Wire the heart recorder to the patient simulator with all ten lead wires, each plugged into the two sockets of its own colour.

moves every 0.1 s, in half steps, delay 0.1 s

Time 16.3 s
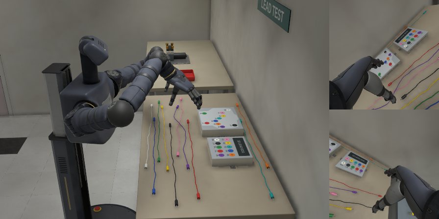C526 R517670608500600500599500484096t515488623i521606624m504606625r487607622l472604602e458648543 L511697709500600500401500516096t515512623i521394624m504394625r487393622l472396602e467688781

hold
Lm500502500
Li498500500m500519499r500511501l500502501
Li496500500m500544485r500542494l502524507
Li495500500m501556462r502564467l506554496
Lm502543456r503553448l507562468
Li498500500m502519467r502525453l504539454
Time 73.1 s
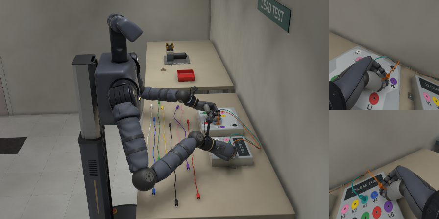C526 R572738624542561567583504444001t514535624i516558625m507544565r490542558l479541553e475721549 L565738706548558434419500441002t514465624i516442625m507456566r490458559l479460553e455721766

Rt500505498i501495498
Rt500507498i501494498
Rt500506498i501495498m500500499 Lt500495498i501506498m500500501r500500501l500500501
R500504500t500507498i501494498r500500499l501500499 L500504500t500493498i502507498m499500500r499500500l500499500
R500506500m500500498 L500506500i502508498m500500499r500500499l500499499
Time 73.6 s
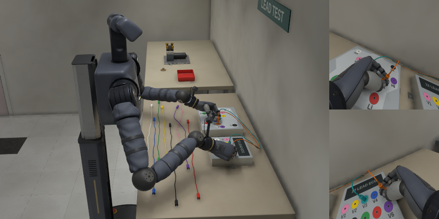C526 R572738624542561567583504444001t514535624i516558625m507544567r490542559l478541553e475721549 L565738706548558434419500441001t514465624i516442625m507456566r490458559l479460554e455721766

R500508500t500508498i501493498m500500498r500501498 L500508500i501508498r500499498
R500510500t500510497i501491497m500500498l500501499 L500508500t500491498i501509497m500499498r500499498l500500498
R500512500t500511496i501489496m500500498r500501498l500501499 L501510502t500489497i501510496
R500512500t501513496i502487495 L501512502t500487496i501512495m500499498
Rt500514496i502486495l500500499 Lt500485495i501513495r500500499l500499499
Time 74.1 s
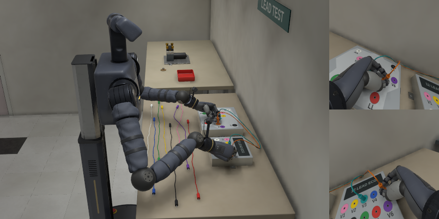C526 R572739624543561567583504444000t515536624i516557625m507545564r490543557l478542552e474722549 L565739706548558434419500441001t514465624i517444625m506455564r490457557l478459551e454721766

Rt501516495i503485494 Lt500483494i502514494
Rt500516494m500501499 Li503515494
hold
hold
hold
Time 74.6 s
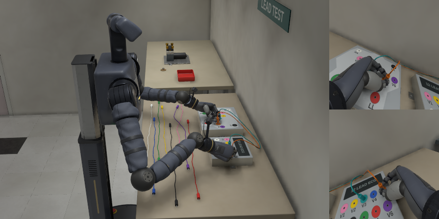C526 R572739624543561567583504444000t515536624i517557625m507545562r490543556l478542551e474722549 L565739706548558434419500441001t514465624i517444625m507455563r490457556l478458551e454721766

R502510501 L502510499
R502512501 L504512499
hold
R502510501 L502514499
hold
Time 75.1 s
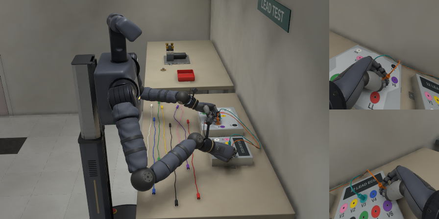C526 R572740624542561567583504444000t515536624i517557625m507545562r490543556l478542551e474722549 L565740706548558434419500441001t514465624i517444625m507455563r490457556l478458551e454721766

R501508502
R501504502 L502504499
R502498501 L502500499
R502494501 L502496499
R502492501 L502492499
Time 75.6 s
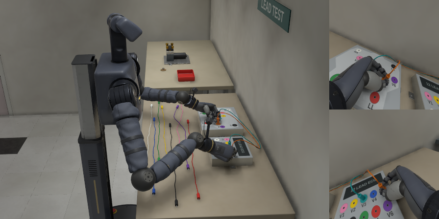C526 R572740624542561567583504444000t514536624i517557625m507545562r490543556l478542551e474722549 L565739706548558434419500441001t514465624i517444625m507455563r490457556l478458551e454721766

Rt501510497i501490496 Lt501486495i501513495
R501494502t501508498i500491497 L502494499t502488496i501511496
Rt502510497i501490496 Lt503486496i502513495
Rt502513496i501488496 Lt503485495i502515494
Rt503515495i502486495 Lt503484495i502516494
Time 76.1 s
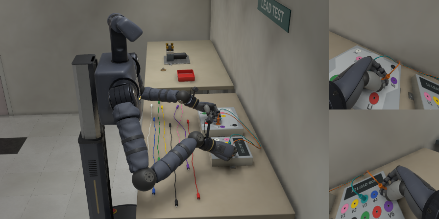C526 R572739624542561567583504444001t513535624i516557625m507545562r490543556l478542551e475722549 L565739706548558434419500441000t513464624i517443625m507455563r490457556l478458551e455721766

Rt504516494i503485494 Lt503484494
Rt503513496i502487495 Lt503486496i503514495
Rt501505498i501495498 Lt501494498i501506498
Rt500499500i500501500 Lt500501500i500499500
Rt500498500i500502500 Lt500502500i499498500
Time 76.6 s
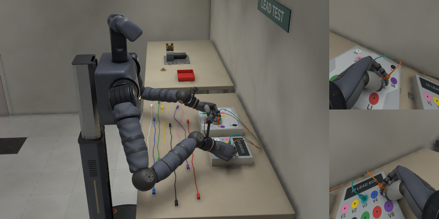C526 R572739625542561567583504444002t512535624i516558625m507545562r490543556l478542551e475722550 L565738706548558434419500441001t512465624i516443625m507455563r490457556l478458551e455721766

Rt500497500i499503500 Lt500503500i499497500
Lt500503500i499497500
hold
Rt502498500i500501500m500499505r500498503l500498504 Lt502501500i500498500m500500503r500501504l500501501
Ri500501500m500498507r500499503l500499503 Lt502501500i500498500m500502507l501502505
Ri500501500m500499508r500498507l501498506 Lt502501500m500503506r500503504l501502504
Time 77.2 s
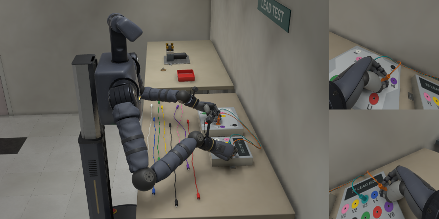C526 R572739624542561567583504444006t512532624i515561625m507545563r490543557l478541552e475722549 L565738706548558434419500441007t512469624i515439625m507455563r490458557l478458551e455721766

Ri500501500r500500504l500500503 Lm500501506r500501505l501502506
Rt501500500m499501503r500500504l500500503 Lt501500500m499499504r500501505
Rm499500502r500500502l500500502 Lm499499504l500501504
R500492500494500502500t501500501m499500502r500500502 L499492498505500505500r500500502
R501482502487500504500m500500502 L501484496513500509500m500500502r500500502e530486512
